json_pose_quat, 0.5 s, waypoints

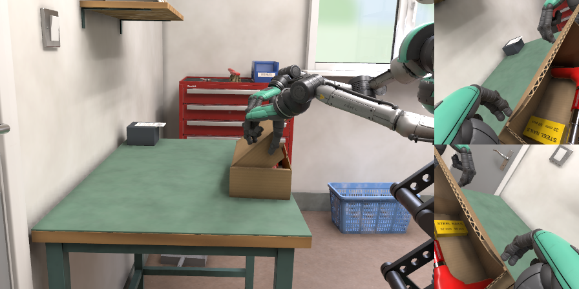R 569 -142 921, 12 27 -96, 71 64 27, 47, tips 16 16 124, 23 77 126, 6 78 125, -10 40 66, -21 39 59. L 564 145 921, 13 -27 -95, -74 61 -28, 48, tips 16 -15 125, 23 -77 125, 6 -78 125, -10 -41 66, -22 -39 60. Base. Camera 565 1176 1152, 11 -97 -22, -99 -11 2
{"right": {"position": [0.569, -0.142, 0.921], "rotation": [0.004, 0.395, 0.907, 0.149], "gripper": 0.047, "thumb": [0.016, 0.016, 0.124], "index": [0.023, 0.077, 0.126], "middle": [0.006, 0.078, 0.125], "ring": [-0.010, 0.040, 0.066], "little": [-0.021, 0.039, 0.059]}, "left": {"position": [0.564, 0.145, 0.921], "rotation": [0.003, -0.412, 0.898, -0.154], "gripper": 0.048, "thumb": [0.016, -0.015, 0.125], "index": [0.023, -0.077, 0.125], "middle": [0.006, -0.078, 0.125], "ring": [-0.010, -0.041, 0.066], "little": [-0.022, -0.039, 0.060]}, "base": [0.000, 0.000, 0.000]}

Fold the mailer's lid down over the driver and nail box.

{"right": {"position": [0.573, -0.145, 0.918], "rotation": [0.000, 0.259, 0.965, 0.030], "thumb": [0.015, 0.015, 0.124], "index": [0.024, 0.077, 0.125], "ring": [-0.010, 0.040, 0.067]}, "left": {"position": [0.567, 0.146, 0.916], "rotation": [-0.001, -0.274, 0.961, -0.034], "gripper": 0.047, "thumb": [0.016, -0.015, 0.124], "index": [0.023, -0.076, 0.125], "little": [-0.021, -0.039, 0.060]}}
